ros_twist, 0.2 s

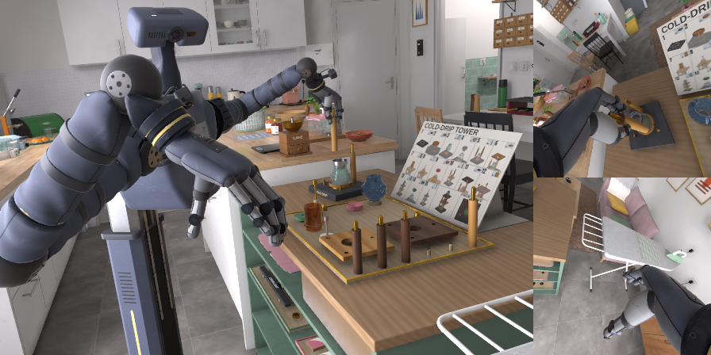R 374 -500 300, 0 0 -100, 100 0 0, 96, tips 15 -12 123, 21 106 124, 4 106 125, -13 107 122, -28 104 102. L 387 599 298, 0 0 -100, -58 -82 0, 14, tips 15 -33 124, 24 -62 125, 6 -62 125, -11 -42 56, -22 -42 51. Base. Camera 564 -992 496, -27 93 -24, 96 25 -9

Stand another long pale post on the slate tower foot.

right_twist: {linear: {x: 0.000, y: 0.000, z: 0.000}, angular: {x: 0.00, y: 0.00, z: 0.00}}
right_gripper: {position: 0.096}
right_thumb: {thumb_x: 0.000, thumb_y: 0.000, thumb_z: 0.000}
right_index: {index_x: 0.000, index_y: 0.000, index_z: 0.000}
right_middle: {middle_x: 0.000, middle_y: 0.000, middle_z: 0.000}
right_ring: {ring_x: 0.000, ring_y: 0.000, ring_z: 0.000}
right_little: {little_x: 0.000, little_y: 0.000, little_z: 0.000}
left_twist: {linear: {x: -0.118, y: 0.176, z: -0.085}, angular: {x: -0.01, y: 0.01, z: 0.24}}
left_gripper: {position: 0.000}
left_thumb: {thumb_x: 0.000, thumb_y: 0.000, thumb_z: 0.000}
left_index: {index_x: 0.000, index_y: 0.000, index_z: 0.000}
left_middle: {middle_x: 0.000, middle_y: 0.000, middle_z: 0.000}
left_ring: {ring_x: 0.000, ring_y: 0.000, ring_z: 0.000}
left_little: {little_x: 0.000, little_y: 0.000, little_z: 0.000}
cmd_vel: {linear: {x: 0.000, y: 0.000}, angular: {z: 0.00}}
